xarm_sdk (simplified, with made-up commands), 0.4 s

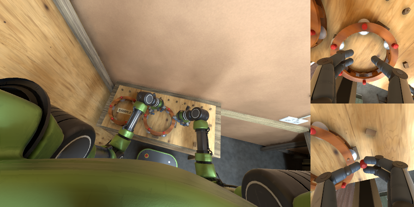R 395 -92 96, 0 -1 -100, -18 -98 1, 5, tips 0 -12 130, 12 12 131, -12 8 130. L 428 87 118, 0 0 -100, 41 -91 0, 41, tips 0 30 145, 12 -28 146, -12 -28 146. Base. Camera 91 16 941, 43 11 -90, 24 -97 0
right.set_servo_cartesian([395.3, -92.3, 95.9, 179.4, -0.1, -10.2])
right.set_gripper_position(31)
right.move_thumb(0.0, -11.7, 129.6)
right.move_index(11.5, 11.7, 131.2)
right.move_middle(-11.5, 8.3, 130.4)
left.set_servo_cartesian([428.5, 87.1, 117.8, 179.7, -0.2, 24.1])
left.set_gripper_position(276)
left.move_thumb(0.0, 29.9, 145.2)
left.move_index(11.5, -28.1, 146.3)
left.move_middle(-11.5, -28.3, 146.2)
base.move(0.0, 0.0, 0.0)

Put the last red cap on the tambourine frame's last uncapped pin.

right.set_servo_cartesian([395.6, -46.5, 75.2, 179.8, 0.0, -10.2])
right.set_gripper_position(0)
right.move_thumb(0.0, -9.2, 128.3)
right.move_index(11.5, 8.9, 129.8)
right.move_middle(-11.5, 7.4, 129.3)
left.set_servo_cartesian([395.9, 124.2, 118.3, 180.0, 0.0, 24.1])
left.set_gripper_position(272)
left.move_thumb(0.0, 29.5, 144.9)
left.move_index(11.5, -28.2, 146.2)
left.move_middle(-11.5, -28.3, 146.1)
